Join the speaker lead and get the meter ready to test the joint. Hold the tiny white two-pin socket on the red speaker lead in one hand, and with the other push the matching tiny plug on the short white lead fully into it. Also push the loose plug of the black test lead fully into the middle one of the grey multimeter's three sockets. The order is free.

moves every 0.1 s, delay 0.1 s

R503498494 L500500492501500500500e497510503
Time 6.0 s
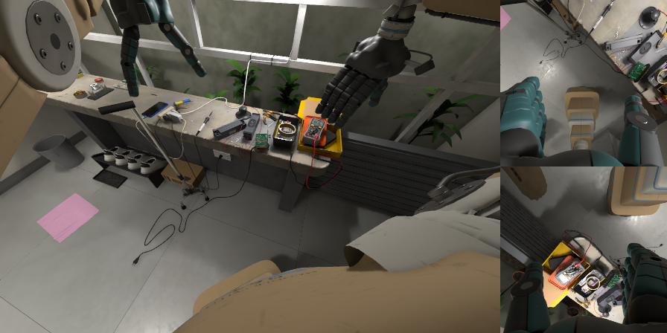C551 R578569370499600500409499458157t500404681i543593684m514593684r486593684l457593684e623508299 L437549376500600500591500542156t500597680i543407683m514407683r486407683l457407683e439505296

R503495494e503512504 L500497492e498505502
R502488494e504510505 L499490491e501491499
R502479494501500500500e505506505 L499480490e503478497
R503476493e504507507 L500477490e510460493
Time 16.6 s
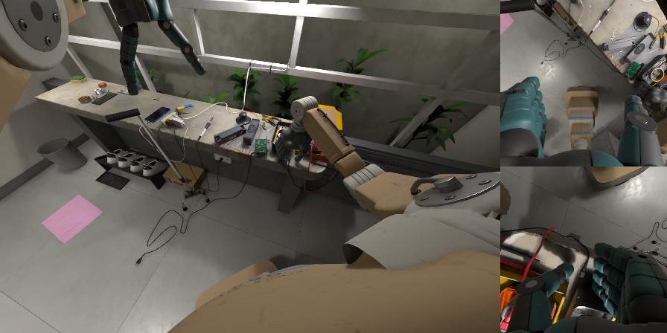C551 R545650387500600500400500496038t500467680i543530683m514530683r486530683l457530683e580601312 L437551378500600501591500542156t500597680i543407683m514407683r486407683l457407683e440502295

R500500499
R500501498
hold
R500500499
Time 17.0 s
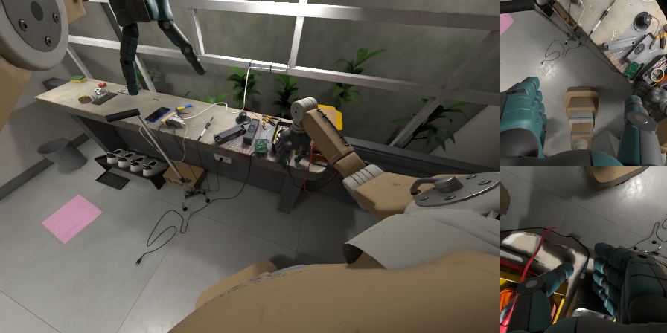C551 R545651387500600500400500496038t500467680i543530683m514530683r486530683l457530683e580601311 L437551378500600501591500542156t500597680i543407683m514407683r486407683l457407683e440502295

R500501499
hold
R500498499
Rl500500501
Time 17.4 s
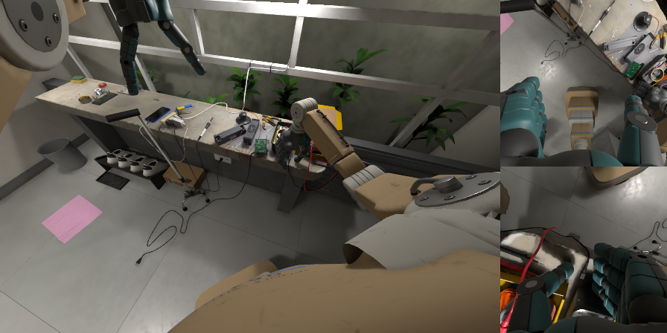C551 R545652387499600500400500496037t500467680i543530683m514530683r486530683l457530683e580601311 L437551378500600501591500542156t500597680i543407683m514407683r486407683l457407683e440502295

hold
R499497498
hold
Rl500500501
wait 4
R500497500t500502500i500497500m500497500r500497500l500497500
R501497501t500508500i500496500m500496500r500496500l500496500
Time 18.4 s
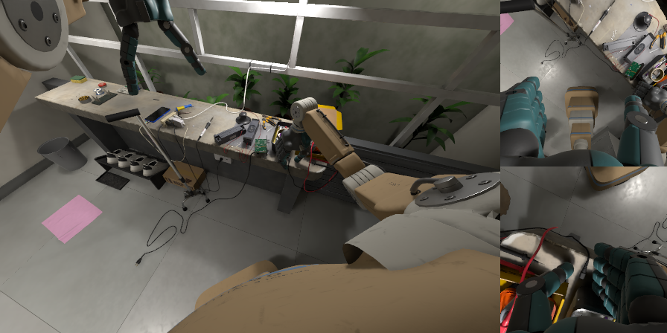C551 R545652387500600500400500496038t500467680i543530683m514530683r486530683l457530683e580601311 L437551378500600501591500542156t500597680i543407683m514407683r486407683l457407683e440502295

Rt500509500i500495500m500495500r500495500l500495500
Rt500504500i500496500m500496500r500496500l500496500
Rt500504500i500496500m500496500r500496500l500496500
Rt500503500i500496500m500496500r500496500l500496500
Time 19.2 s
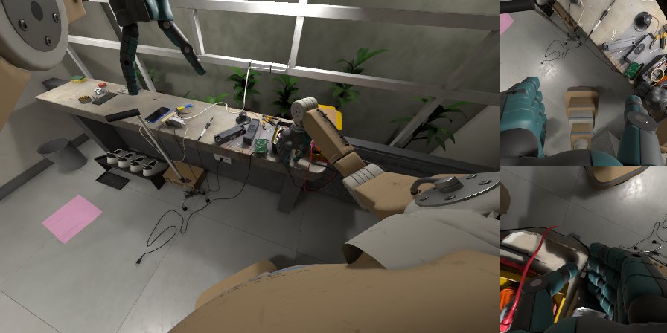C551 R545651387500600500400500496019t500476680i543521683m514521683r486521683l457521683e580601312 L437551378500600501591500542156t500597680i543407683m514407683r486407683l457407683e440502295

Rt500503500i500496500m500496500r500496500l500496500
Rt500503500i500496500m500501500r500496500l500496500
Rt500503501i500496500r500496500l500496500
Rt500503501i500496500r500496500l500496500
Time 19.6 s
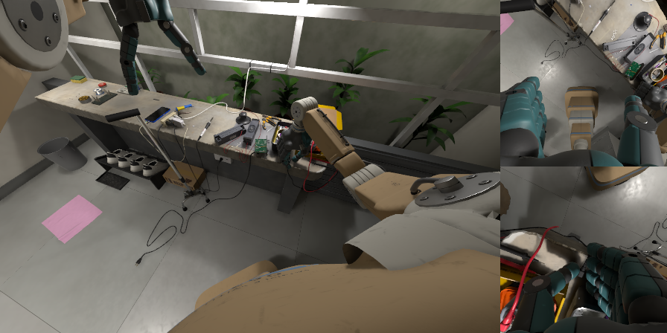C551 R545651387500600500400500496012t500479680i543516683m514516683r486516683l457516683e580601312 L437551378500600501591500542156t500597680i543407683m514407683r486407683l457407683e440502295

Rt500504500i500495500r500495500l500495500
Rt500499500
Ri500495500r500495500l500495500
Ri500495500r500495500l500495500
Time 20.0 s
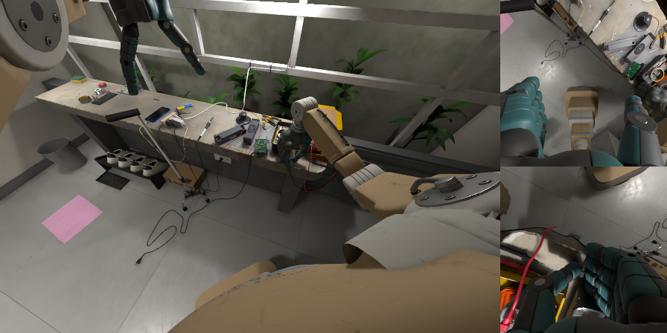C551 R545651387500600500400500496008t500481680i543515684m514515684r486515684l457515684e580601312 L437551378500600501591500542156t500597680i543407683m514407683r486407683l457407683e440502295

Ri500495500r500495500l500495500
Ri500495500r500494500l500494500
Ri500494500
Rr500494500l500494500
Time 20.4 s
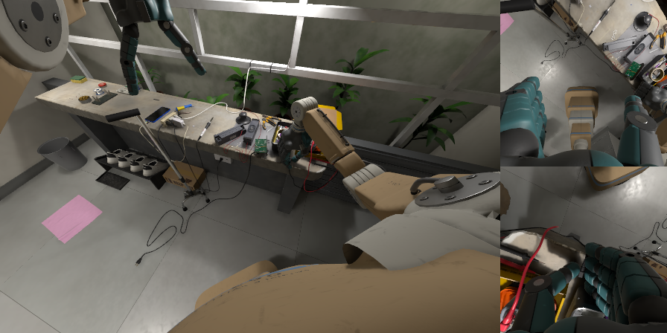C551 R545651387500600500400500496009t500479680i543513684m514513684r486513684l457513684e580601312 L437551378500600501591500542156t500597680i543407683m514407683r486407683l457407683e440502295

Ri500494500
Rr500494500l500494500
Ri500493499r500493499l500493499
hold
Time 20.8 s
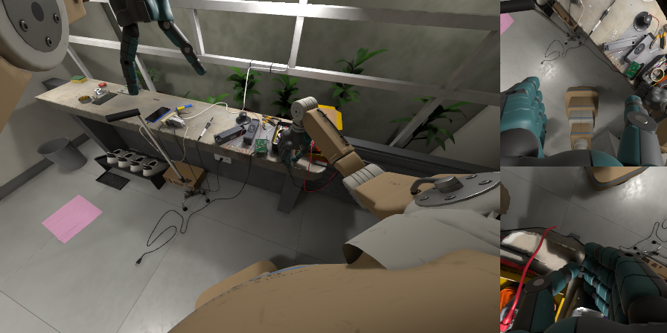C551 R545651387500600500400500496008t500478680i543512684m514512684r486512684l457512684e580601312 L437551378500600501591500542156t500597680i543407683m514407683r486407683l457407683e440502295

hold
hold
Ri500498499m500505499r500498499l500498499
Rt500504499i500497499m500497499r500497499l500497499
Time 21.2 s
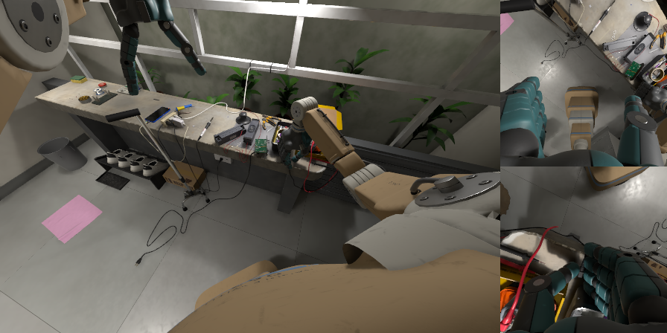C551 R545651387500600500400499496007t500478681i543511684m514511684r486511684l457511684e580601312 L437551378500600501591500542156t500597680i543407683m514407683r486407683l457407683e440502295

Rt500505499
Rt500505498
Ri500497499m500497499r500497499l500497499
Rt500505498i500496499m500496499r500496499l500496499
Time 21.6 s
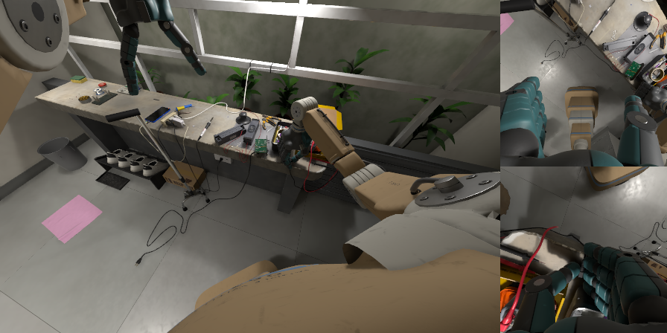C551 R545651387500600500400500496005t500480680i543510684m514510684r486510684l457510684e580601312 L437551378500600501591500542156t500597680i543407683m514407683r486407683l457407683e440502295

hold
Rt500506498
R501497499i500496498m500496498r500496498l500496498
R500496498t500507497
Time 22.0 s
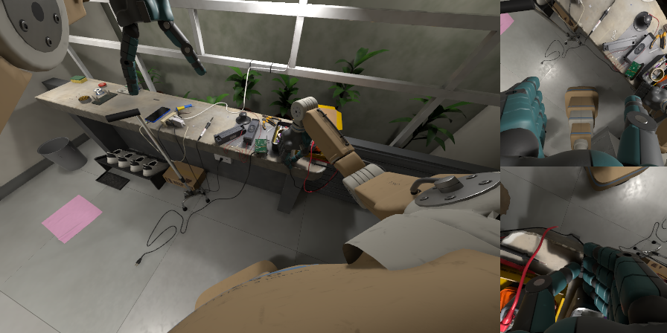C551 R545651387499600500400499496004t500480680i543510684m514510684r486510684l457510684e580601312 L437551378500600501591500542156t500597680i543407683m514407683r486407683l457407683e440502295

R500494497501500499500t500508497i500495498m500495498r500495498l500495498
R499488495502501499500
R498482492503502500500t500506498i500496499m500497499r500496499l500496499
R497474491506505501500t500505499i500497499r500497499l500497499
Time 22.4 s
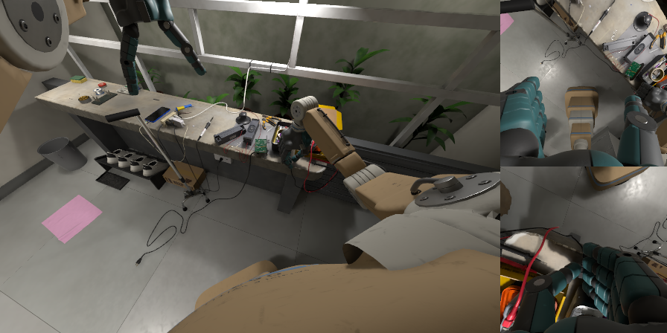C551 R545649386500600501400500496002t500481680i543509683m514509683r486509683l457509683e581601311 L437551378500600501591500542156t500597680i543407683m514407683r486407683l457407683e440502295

R497469491510508502500
R498466493511510502500t500507498
R499468494511512503500t500508497m500497498 L500500492
R501472497509513503500i500496498r500496498l500496498
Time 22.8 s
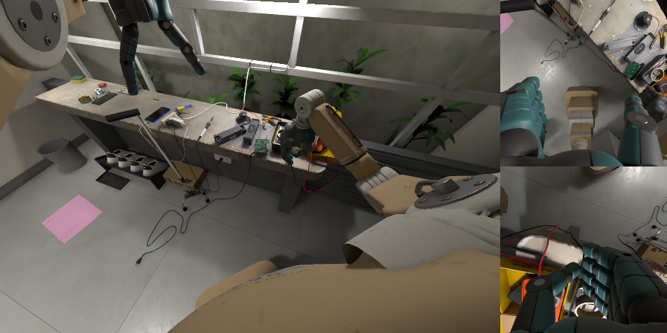C551 R544637383499599514400498507003t500480680i543509684m514509684r486509684l457509684e589599308 L437551378500600501591500542156t500597680i543407683m514407683r486407683l457407683e440502295

R503477500507515504500m500496498
R505483504504516505500 Le501503501
R507488506502516506500m500497499
R508491507502516506500
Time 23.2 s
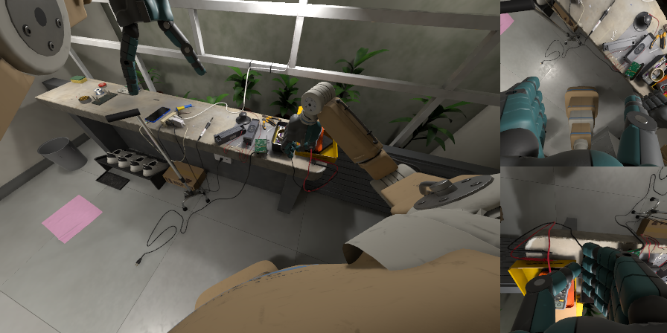C551 R545628384498597525405491528002t500481680i543508683m514508683r486508683l457508683e596594307 L437551378500600501591500542156t500597680i543407683m514407683r486407683l457407683e440503295

R508492506502516505500
R507492507502516505500
R507492507502516506500
R508492507502516506500
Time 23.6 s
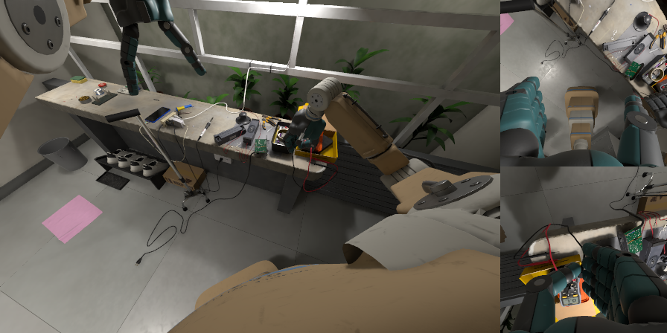C551 R552623387496596528415482549002t500481680i543508683m514508683r486508683l457508683e604588308 L440549377500600501591500542156t500597680i543407683m514407683r486407683l457407683e444501294

R508492506502516506500
R508492507502516506500
R507493507501516506500
R508494507500517505500
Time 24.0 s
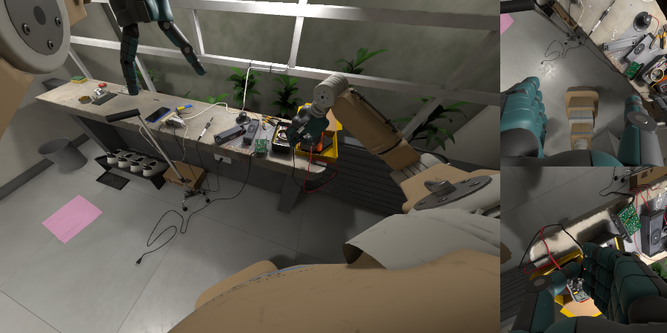C551 R555621391494595532431473568002t500481680i543508683m514508683r486508683l457508683e609584308 L440549377500600501591500542156t500597680i543407683m514407683r486407683l457407683e444501294

R508495507500517505500
R507497507499516505500
R507499507498516505500
R507500507498516505500
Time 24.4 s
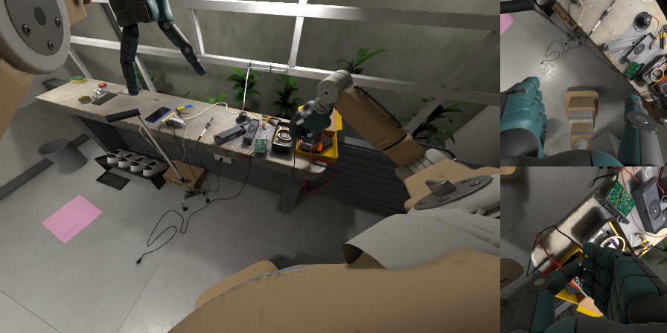C551 R559620395495595532453470583002t500481680i543508683m514508683r486508683l457508683e610581309 L440549377500600501591500542156t500597680i543407683m514407683r486407683l457407683e444501294

R508500507498516505500
R508500507498516505500
R508499507498517505500
R507499507498517505500
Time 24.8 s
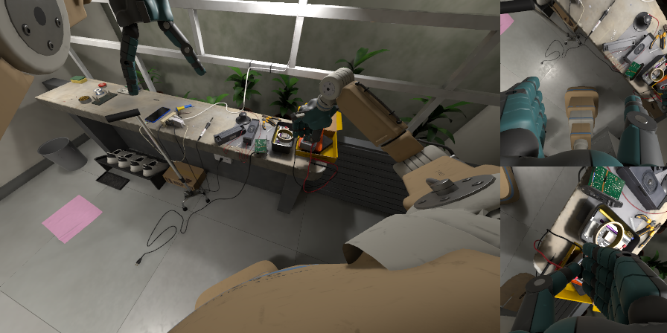C551 R562621399494596529477471593002t500481680i543508683m514508683r486508683l457508683e609580311 L440549377500600501591500542156t500597680i543407683m514407683r486407683l457407683e444501294

R507500507498516505500
R508500507498516505500
R508500507498516505500
R506499505499513504500
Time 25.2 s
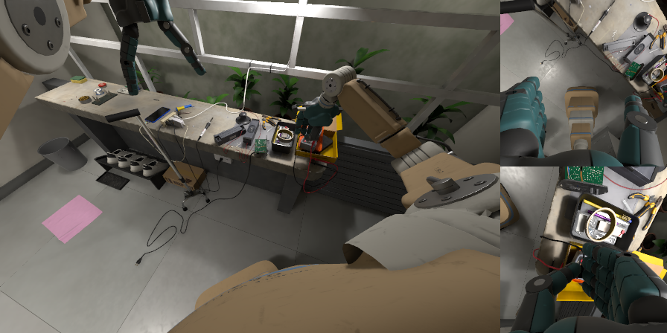C551 R565622402494596526503474597002t500481680i543508683m514508683r486508683l457508683e608579313 L440549377500600501591500542156t500597680i543407683m514407683r486407683l457407683e444501294

R504499503499509503500
hold
Rt500507497i500497499m500498499r500498499l500497499
R500497498501500500500t500505498i500498499l500498499
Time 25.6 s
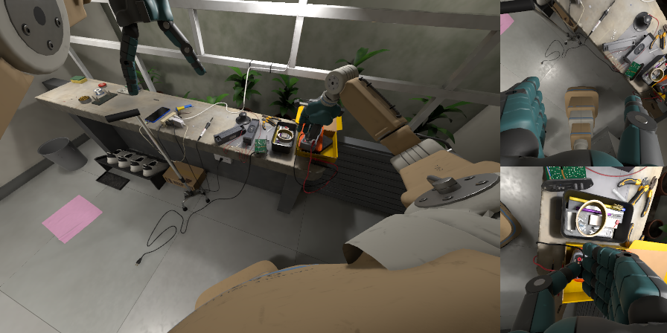C551 R567622404492597525518477596002t500481680i543508683m514508683r486508683l457508683e607578314 L440549377500600501591500542156t500597680i543407683m514407683r486407683l457407683e444501294

hold
hold
hold
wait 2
R500501499
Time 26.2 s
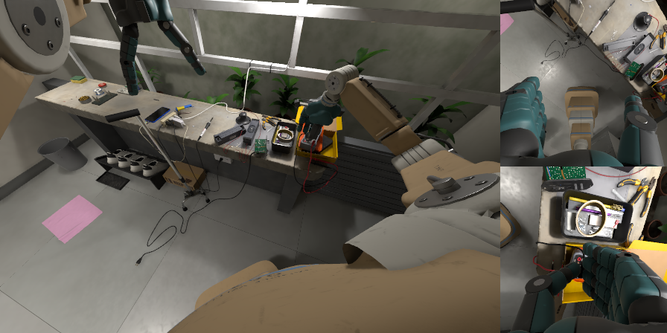C551 R567622404492596525518476595002t500481680i543509683m514509683r486509683l457509683e608578314 L440549377500600501591500542156t500597680i543407683m514407683r486407683l457407683e444501294

R500506499
R500511499
R499513499500501500500
R500510499
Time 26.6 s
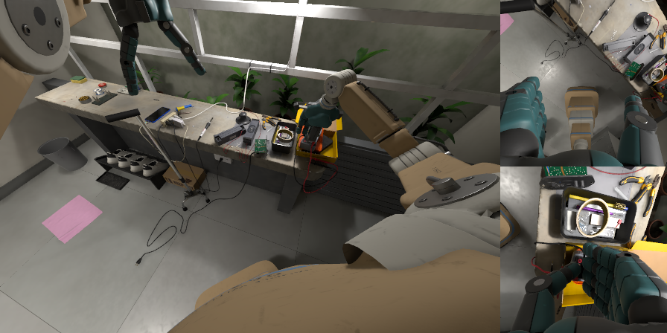C551 R567626405492597525518477596002t500481680i543509683m514509683r486509683l457509683e607580313 L440549377500600501591500542156t500597680i543407683m514407683r486407683l457407683e444501294

R500507499
R500504498
R500502498
hold
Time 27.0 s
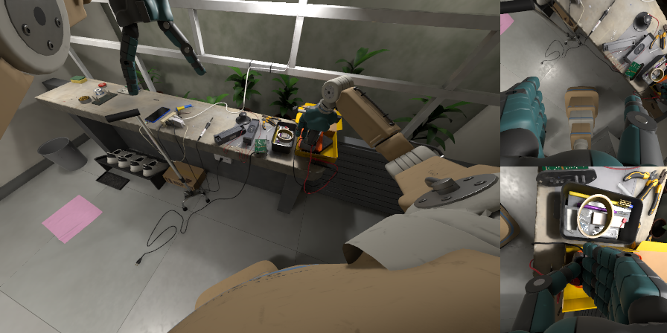C551 R567630405493597525519477595002t500481680i543509683m514509683r486509683l457509683e606582312 L440549377500600501591500542156t500597680i543407683m514407683r486407683l457407683e444501294

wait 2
Rt500504499m500499500r500499500
R500498498t500501500i500499500l500499500
R499497497t500499500i500501500m500501500r500501500l500501500
R499497496t500499500i500502500m500502500r500502500l500502500
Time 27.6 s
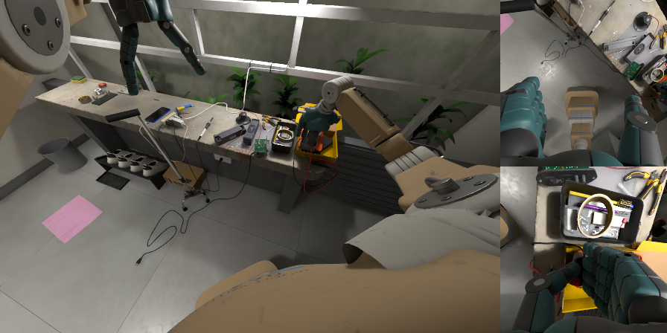C551 R567630405493597525519477595003t500480680i543509684m514509684r486509684l457509684e606582312 L440549377500600501591500542156t500597680i543407683m514407683r486407683l457407683e444501294

R499496496t500498500i500502500m500502500r500502500l500502500
R500495496t500498500i500503500m500503500r500503500l500503500
R500493497t500498500
R500492497t500498500i500506500m500506500r500506500l500506500
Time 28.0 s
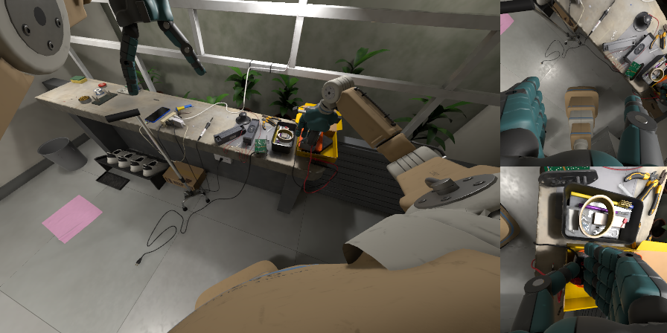C551 R567629404493596525519476595008t500478680i543512684m514512684r486512684l457512684e606582312 L440549377500600501591500542156t500597680i543407683m514407683r486407683l457407683e444501294

R500489498499501500500t500493500i500510500m500510500r500510500l500510500
R502487500498504499500t500495500i500509500m500509500r500509500l500509500
R506489504495509498500t500497500
R509493506493514497500t500501500
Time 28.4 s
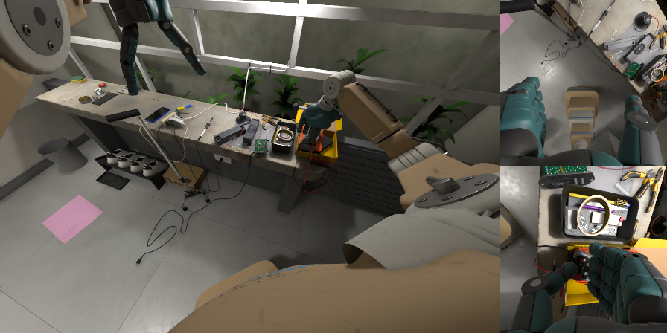C551 R568626404495597523523479595022t500474680i543521684m514521684r486521684l457521684e606580313 L440549377500600501591500542156t500597680i543407683m514407683r486407683l457407683e443502294

R510495506492516497500t500501500
R510495506493515497500
R508495505494512497500 L500500490
R505496502496509498500
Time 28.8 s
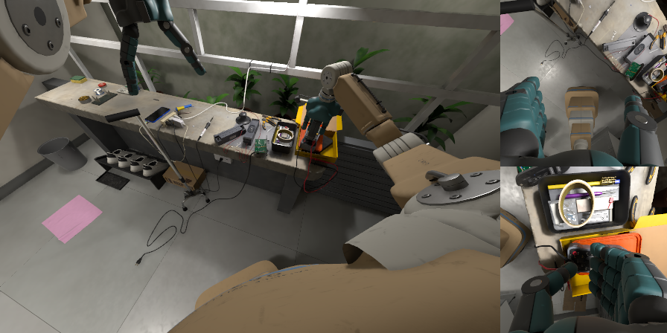C551 R569626406501599513542488590023t500474680i543522684m514522684r486522684l457522684e595580320 L437551378500600501591500542156t500597680i543407683m514407683r486407683l457407683e440503295

R503496500498505499500
hold
hold
hold
hold
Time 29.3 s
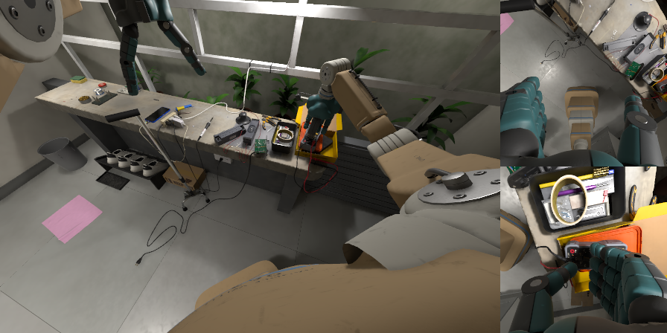C551 R574624408504600508548491587023t500474680i543522684m514522684r486522684l457522684e595578324 L440549376500600501591500542156t500597680i543407683m514407683r486407683l457407683e445498293

R499499497
R498500495
R498501493
R497502492
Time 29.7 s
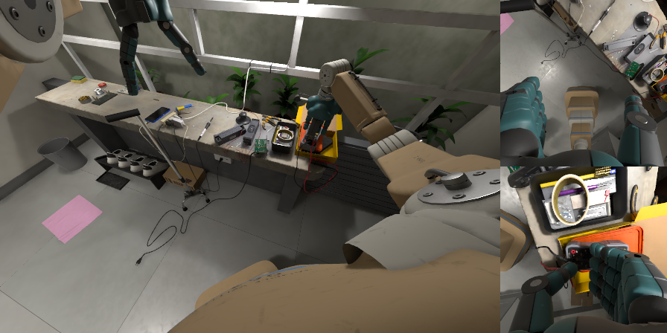C551 R570626406504600508549491587023t500474680i543522684m514522684r486522684l457522684e592580323 L437551378500600501591500542156t500597680i543407683m514407683r486407683l457407683e441500294

R498502494
R499502496
R499501498
hold
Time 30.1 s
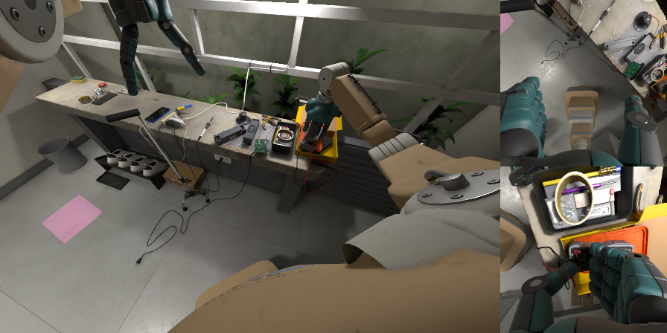C551 R573626405504600509548491587023t500474680i543522684m514522684r486522684l457522684e596579322 L440549376500600501591500542156t500597680i543407683m514407683r486407683l457407683e445499293

R500499498
hold
hold
hold
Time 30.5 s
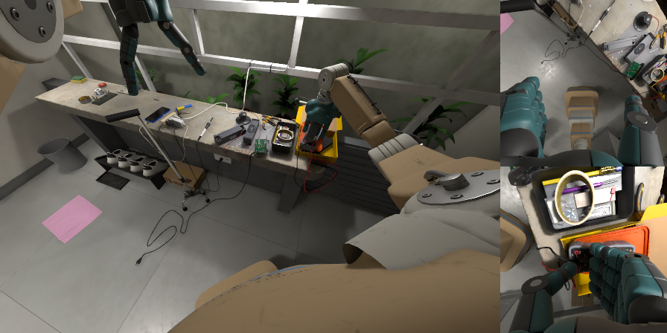C551 R570629405504600508549491587023t500474680i543522684m514522684r486522684l457522684e593582321 L437551378500600501591500542156t500597680i543407683m514407683r486407683l457407683e441500294

hold
hold
hold
hold
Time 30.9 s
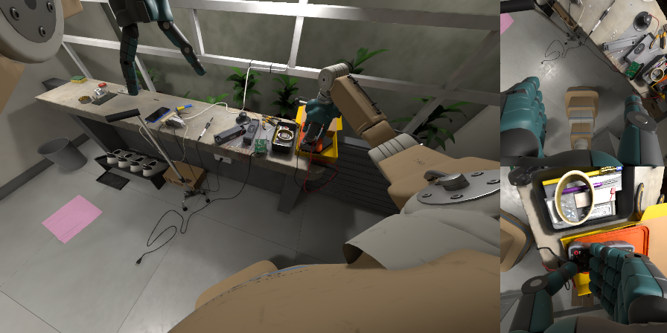C551 R573627405504600508548491587023t500474680i543522684m514522684r486522684l457522684e596580321 L440549376500600501591500542156t500597680i543407683m514407683r486407683l457407683e445499293

hold
hold
hold
hold
hold
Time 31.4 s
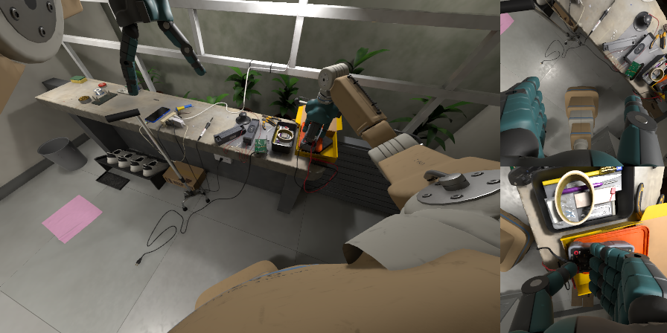C551 R573627405504600508548491587023t500474680i543522684m514522684r486522684l457522684e596580321 L440549376500600501591500542156t500597680i543407683m514407683r486407683l457407683e445499293

hold
R499498497
R499498496
R499498496
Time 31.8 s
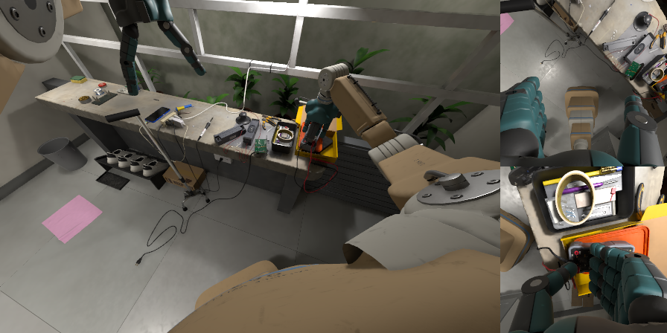C551 R572627405504600508548491587023t500474680i543522684m514522684r486522684l457522684e596580321 L440549376500600501591500542156t500597680i543407683m514407683r486407683l457407683e445499293

R500498496
R500499497
hold
R501498500
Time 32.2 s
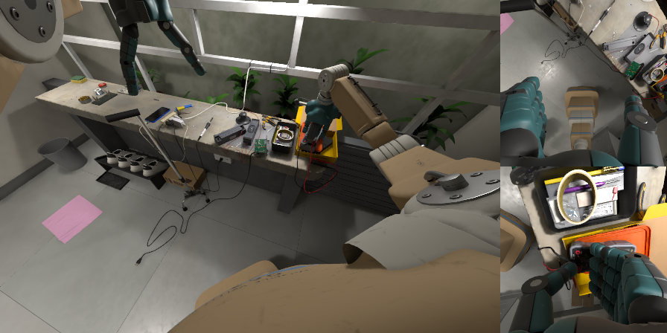C551 R572627404504600509548491587023t500474680i543522684m514522684r486522684l457522684e597580321 L440549376500600501591500542156t500597680i543407683m514407683r486407683l457407683e445499293

hold
R501498500
hold
R500497499
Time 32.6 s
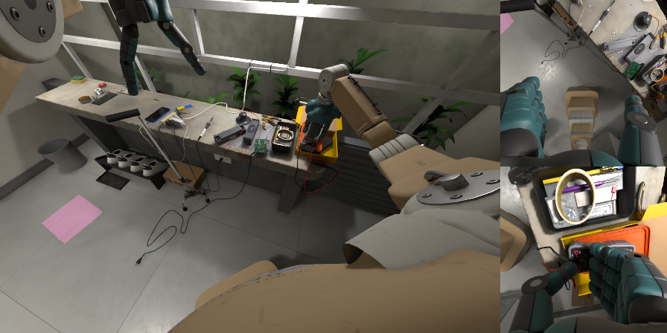C551 R573627405504600508548491587023t500474680i543522684m514522684r486522684l457522684e597580321 L440549376500600501591500542156t500597680i543407683m514407683r486407683l457407683e445499293

hold
hold
hold
hold
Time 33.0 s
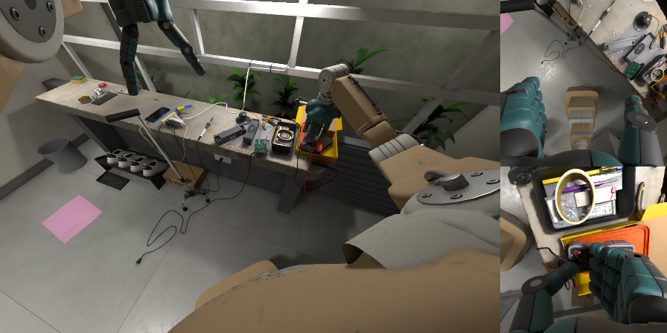C551 R573627405504600508548491587023t500474680i543522684m514522684r486522684l457522684e597580321 L440549376500600501591500542156t500597680i543407683m514407683r486407683l457407683e445499293

hold
R500497498
hold
R499497496
R498497495
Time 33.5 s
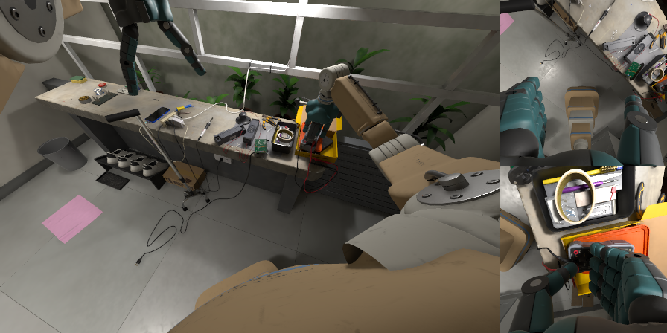C551 R573627405504600508548491587023t500474680i543522684m514522684r486522684l457522684e597580321 L440549376500600501591500542156t500597680i543407683m514407683r486407683l457407683e445499293

R499498496
R500499497
R500500498
R500500499
